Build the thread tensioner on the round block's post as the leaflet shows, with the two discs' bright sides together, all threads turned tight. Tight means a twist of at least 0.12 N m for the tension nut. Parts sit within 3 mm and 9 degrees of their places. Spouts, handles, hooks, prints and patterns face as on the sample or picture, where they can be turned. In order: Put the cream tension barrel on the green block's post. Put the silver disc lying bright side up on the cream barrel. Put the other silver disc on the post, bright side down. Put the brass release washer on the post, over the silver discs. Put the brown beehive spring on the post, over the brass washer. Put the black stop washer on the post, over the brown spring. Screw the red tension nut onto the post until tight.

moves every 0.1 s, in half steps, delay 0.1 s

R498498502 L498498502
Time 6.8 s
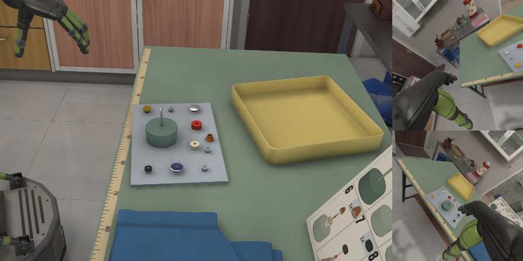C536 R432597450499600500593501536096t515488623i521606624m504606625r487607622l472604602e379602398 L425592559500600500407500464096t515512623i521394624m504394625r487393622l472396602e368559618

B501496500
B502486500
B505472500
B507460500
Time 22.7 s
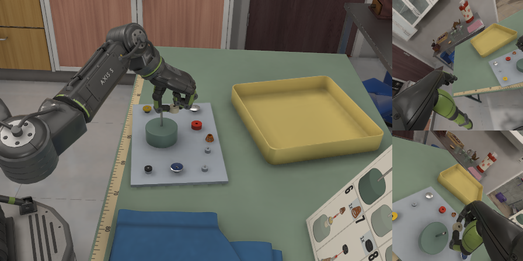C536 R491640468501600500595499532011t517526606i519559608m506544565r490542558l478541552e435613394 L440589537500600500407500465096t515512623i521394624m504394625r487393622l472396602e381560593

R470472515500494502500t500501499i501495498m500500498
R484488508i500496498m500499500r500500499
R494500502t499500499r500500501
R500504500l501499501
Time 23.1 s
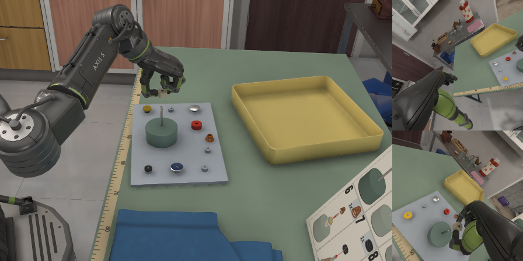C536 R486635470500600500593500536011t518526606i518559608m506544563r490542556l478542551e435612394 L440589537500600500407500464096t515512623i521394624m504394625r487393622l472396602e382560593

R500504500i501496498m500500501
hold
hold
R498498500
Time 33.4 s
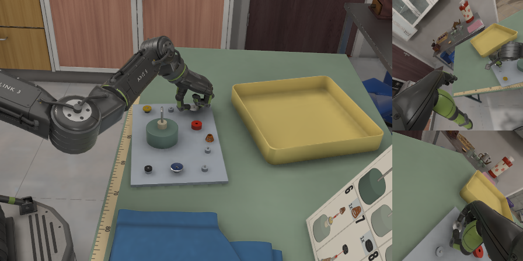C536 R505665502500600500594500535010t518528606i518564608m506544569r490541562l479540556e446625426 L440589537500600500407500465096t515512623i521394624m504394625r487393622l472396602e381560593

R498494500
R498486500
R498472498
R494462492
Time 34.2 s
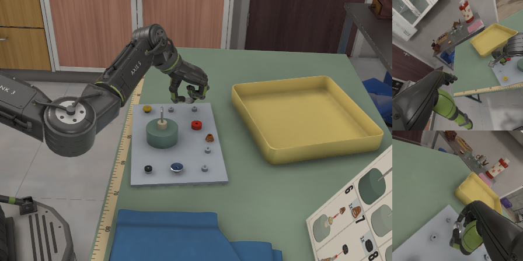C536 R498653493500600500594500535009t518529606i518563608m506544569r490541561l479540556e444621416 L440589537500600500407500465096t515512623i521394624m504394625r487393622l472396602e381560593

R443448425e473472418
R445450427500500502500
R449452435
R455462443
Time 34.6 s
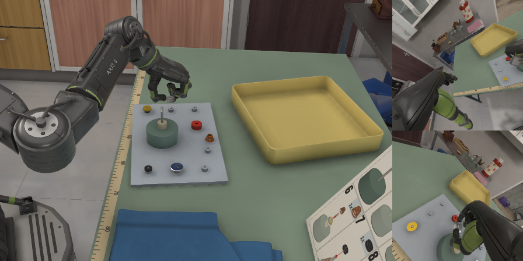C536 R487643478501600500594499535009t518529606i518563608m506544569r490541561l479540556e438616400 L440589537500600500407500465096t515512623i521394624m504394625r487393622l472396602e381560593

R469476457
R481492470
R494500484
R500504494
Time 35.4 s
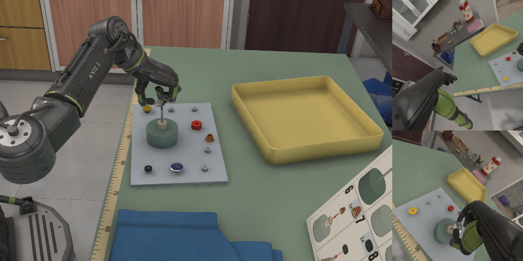C536 R483642470500600500593500536009t518529606i518563608m506544569r490541561l479540556e433614393 L440589537500600500407500464096t515512623i521394624m504394625r487393622l472396602e381560593

hold
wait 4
R496498502
hold
Rt499502499
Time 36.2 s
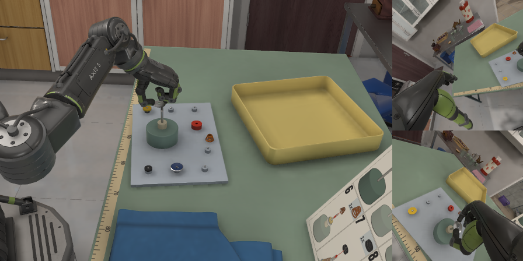C536 R483642470500600500593500536009t518529606i518563608m506544569r490541561l479540556e433614393 L440589537500600500407500465096t515512623i521394624m504394625r487393622l472396602e381560593

hold
hold
R502502500
R506508500
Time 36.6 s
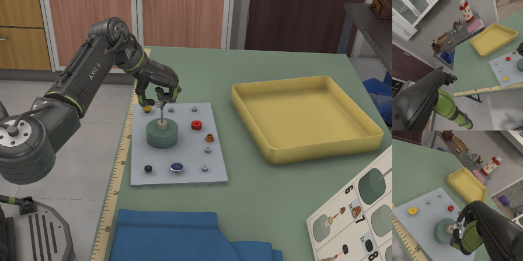C536 R483642470500600500593500536009t517529607i518563608m506544569r490541561l479540556e433614393 L440589537500600500407500465096t515512623i521394624m504394625r487393622l472396602e381560593

R506508500
R504504500
R502504500
R500506500
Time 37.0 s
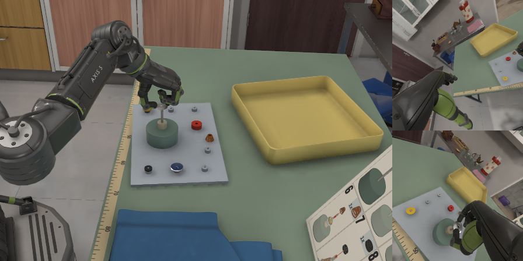C536 R485644470500600500593500536009t517529607i518563608m506544569r490541561l479540556e433615393 L440589537500600500407500465096t515512623i521394624m504394625r487393622l472396602e381560593

R500504500
R498502500
hold
hold
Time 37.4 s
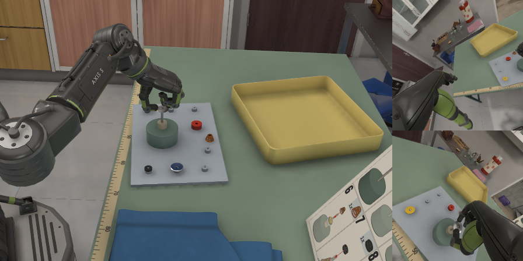C536 R485645470500600500593500536009t517529607i518563608m506544569r490541561l479540556e433615393 L440589537500600500407500465096t515512623i521394624m504394625r487393622l472396602e382560593

hold
R496502502
R496508502
R498508502
R498506500
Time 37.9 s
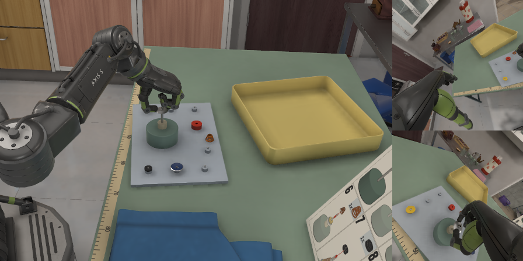C536 R485646470500600500593500536009t517529607i518563608m506544569r490541561l479540556e433616393 L440589537500600500407500465096t515512623i521394624m504394625r487393622l472396602e381560593

R498504500
R498502502
R498500502
hold
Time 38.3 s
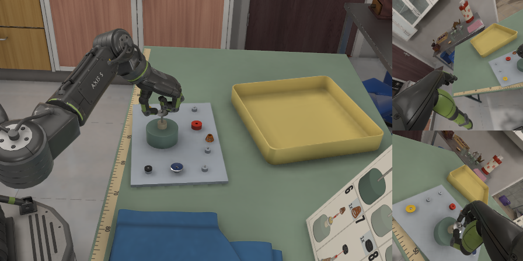C536 R485648470500600500593500535009t517529607i518563608m506544569r490541561l479540556e433616393 L440589537500600500407500465096t515512623i521394624m504394625r487393622l472396602e381560593

hold
R498504500
R498514500
R496522502
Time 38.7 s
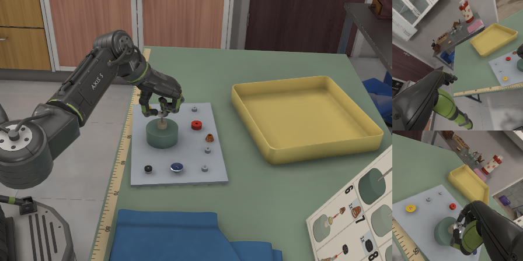C536 R485649470500600500594500535009t517529607i518562608m506544568r490541561l479540556e432616392 L440589537500600500407500465096t515512623i521394624m504394625r487393622l472396602e381560593

R496526502
R494528502
R494528504
R496512504
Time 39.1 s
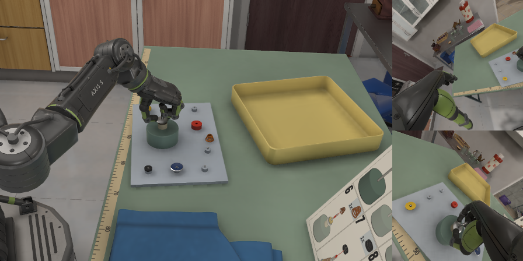C536 R486653470500600500594499535009t518529607i518562608m506544566r490541561l479540556e432618392 L440589536500600500406500465096t515512623i521394624m504394625r487393622l472396602e382560593

hold
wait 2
Rt499501499i500497499m500500502
R494510504498498502500t500501500i500499500m500500501
Rt500498500i500502500
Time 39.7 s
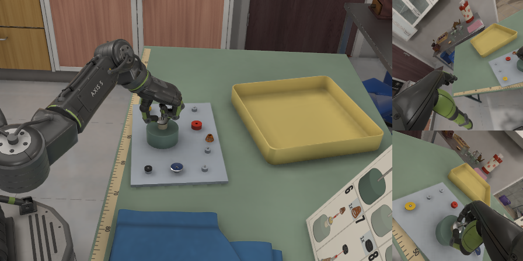C536 R486653470500600501594499535009t518529607i518562608m506544566r490541561l479540556e432618392 L440589537500600500407500464096t515512623i521394624m504394625r487393622l472396602e382560593

Rt500495500i500505500m500500501
Rt498489499i499512499m500499504r500500501l500500501
Rt497489500i499512499m501498505r500500502l500500502
Rt499495499i499508499m501500505
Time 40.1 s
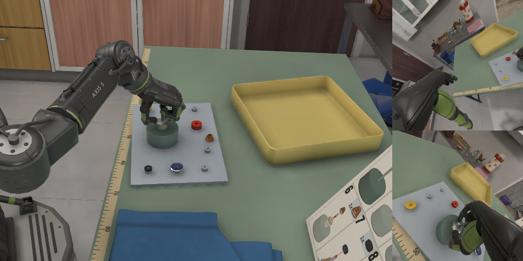C536 R486654470499600500593501536021t517521607i517570608m506544567r490541562l479540556e432618392 L440589537500600500407500465096t515512623i521394624m504394625r487393622l472396602e381560593

R494492504i499502500m501500505r500500502l500500502
R494482504m500500506r500500502
R496464504500500498500t500501500m500501507
R498446504m500501507l500499501
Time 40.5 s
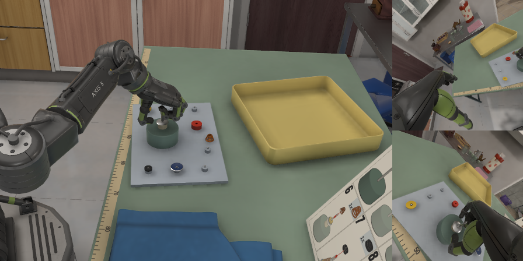C536 R485652470499600500593501536025t517518606i516575608m506543574r490541565l478540558e432617392 L440589536500600500407500465096t515512623i521394624m504394625r487393622l472396602e381560593

R502446492r500499501
R507462472500498500500m499500500
R515492448498496500500m500500496
R523518428498494500500
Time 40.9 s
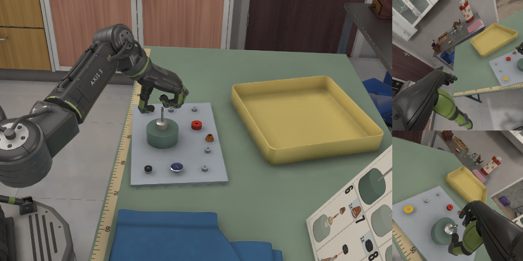C536 R487643466500600500593500537025t516519606i516575608m506544578r490540566l478539559e430614389 L440589537500600500407500464096t515512623i521394624m504394625r487393622l472396602e381560593

R525536420500492500500
R525540418500492500500
R523540426500494498500
R519538436500496498500
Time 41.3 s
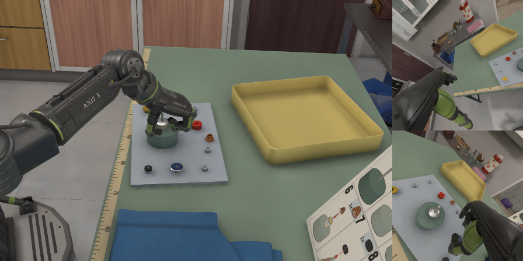C536 R492651449500600500591500542025t516519606i516575608m507544575r490540566l478539559e421612380 L440589536500600500407500465096t515512623i521394624m504394625r487393622l472396602e381560593

R513534456500496500500
R506526480
R500516496
hold
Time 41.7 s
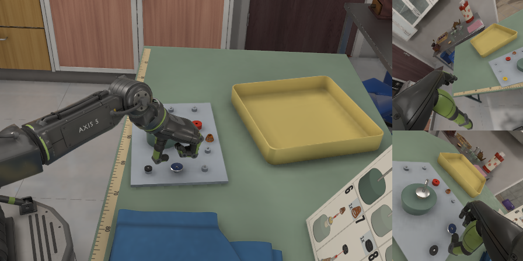C536 R495658441499600500590500544025t516519606i516575608m507544575r490540566l478539559e418611378 L440589537500600500407500465096t515512623i521394624m504394625r487393622l472396602e381560593

R498498500
hold
hold
R498498502
R496508500
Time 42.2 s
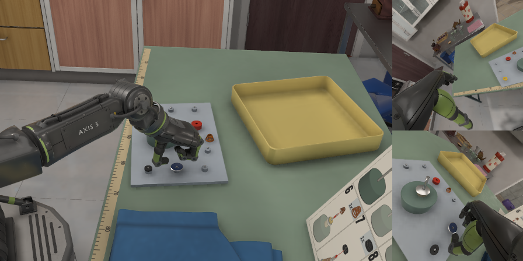C536 R495659441500600500590500544025t516519606i516575608m507544575r490540566l478539559e418611378 L440589537500600500407500464096t515512623i521394624m504394625r487393622l472396602e381560593

R496518500
R496522500
R498520502
R498510502
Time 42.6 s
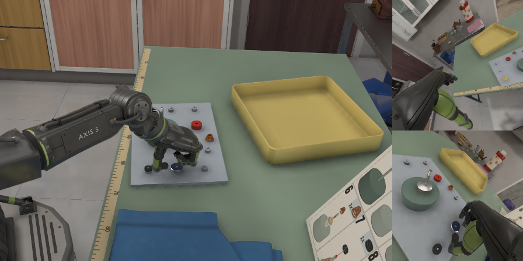C536 R495664441500600500590500544025t516519606i516575608m507544575r490540566l478539559e418612378 L440589537500600500407500465096t515512623i521394624m504394625r487393622l472396602e381560593

hold
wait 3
Rt501505500i501495500
hold
Rt500504500i500495500
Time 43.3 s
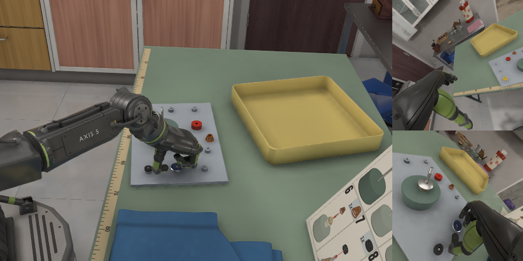C536 R495664441500600500590500544022t517521606i517572608m507544575r490540566l478539559e418612378 L440589537500600500407500465096t515512623i521394624m504394625r487393622l472396602e381560593

Ri501495500
Ri501495500
Rt500502500i500495500
Rt501503500i500495500
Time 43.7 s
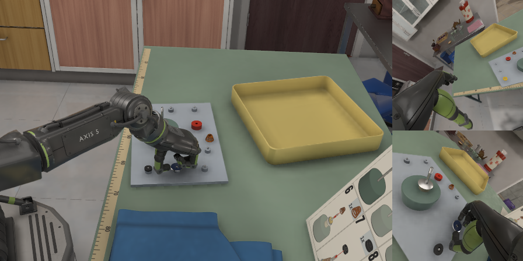C536 R495664441500600500590500544016t517524606i518566608m507544575r490540566l478539559e418612378 L440589537500600500407500465096t515512623i521394624m504394625r487393622l472396602e381560593

Rt501504500i500495500
Rt501504500i500499500
Rt500501499i501498498m500500499l501500500
Rt500505498i501494497m500500497r500500498l501500499
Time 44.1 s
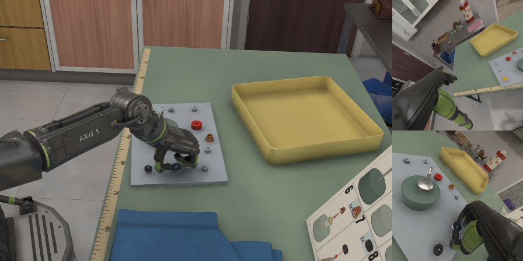C536 R495664441500600500590500544013t517526607i517564609m507544575r490540566l478539559e418612378 L440589537500600500407500464096t515512623i521394624m504394625r487393622l472396602e381560593

Rt500508496i502490495r500500497l501500497
Rm500500497
Rm500500497r500500497
Rt500508496m500500497r500500497l501500498
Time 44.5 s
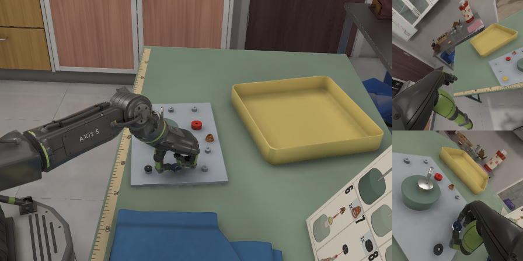C536 R495664441500600500590500544012t517527607i518564608m507544571r490540563l479539557e418612378 L440589537500600500407500465096t515512623i521394624m504394625r487393622l472396602e381560593

Rm500500497l501501498
Rm500500497r500500497l500501498
R498494500m500500497l500500498
R498488500m500500497r500501497l500500498
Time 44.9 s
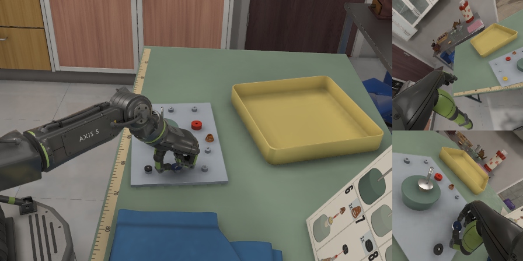C536 R495664441500600500590500544012t517527607i518565608m507544567r490540560l479540554e418612378 L440589537500600500407500465096t515512623i521394624m504394625r487393622l472396602e381560593

R498478502
R498468504m500500497l500501498e504484500
R494458514e506486502
R487450530500504500500m500501498r499501499
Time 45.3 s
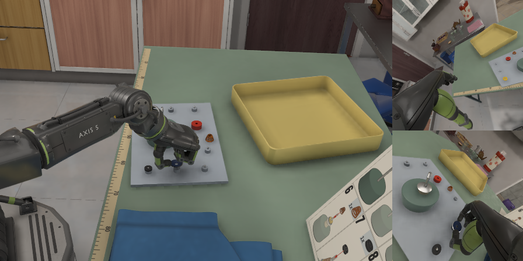C536 R495659441500600500590500544012t517527607i518565608m507544564r491541557l479540552e418610378 L440589537500600500407500465096t515512623i521394624m504394625r487393622l472396602e381560593

R477444548500506500500
R473438560500506500500l500501499
R471438569500504500500r500501499
R467444575500506500500
